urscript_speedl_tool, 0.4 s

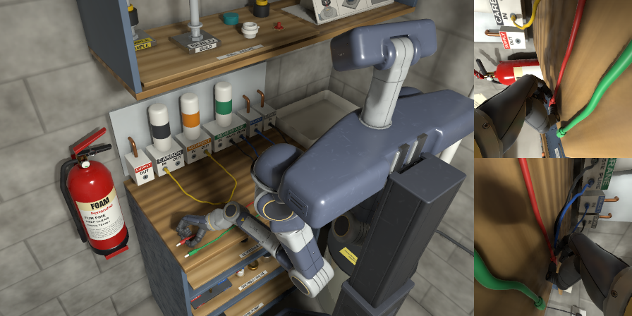R 285 1038 1133, 55 68 48, -65 -1 76, 6, tips 17 34 106, 17 68 108, 6 44 74, -10 40 66, -22 39 59. L -171 1038 775, -57 68 -46, 63 1 -78, 1, tips 17 -35 105, 18 -59 108, 6 -43 73, -10 -40 65, -21 -39 59. Base. Camera 1040, 1 65 76, 100 -1 0

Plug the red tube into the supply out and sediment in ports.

speedl(in_tool([0.000, 0.000, 0.000, 0.00, 0.00, 0.00]), a=5) # right
rq_move(255) # right
set_thumb([0.005, 0.048, -0.033]) # right
set_index([0.010, -0.055, -0.034]) # right
set_middle([0.000, 0.000, -0.008]) # right
set_ring([0.000, 0.000, -0.008]) # right
set_little([0.002, 0.000, -0.008]) # right
speedl(in_tool([0.001, -0.001, 0.000, 0.00, 0.00, 0.00]), a=5) # left
rq_move(255) # left
set_thumb([0.003, -0.017, -0.014]) # left
set_index([0.005, 0.018, -0.016]) # left
set_middle([0.000, 0.000, -0.006]) # left
set_ring([0.000, 0.000, -0.006]) # left
set_little([-0.001, -0.002, -0.006]) # left
set_base([0.000, 0.000, 0.000])
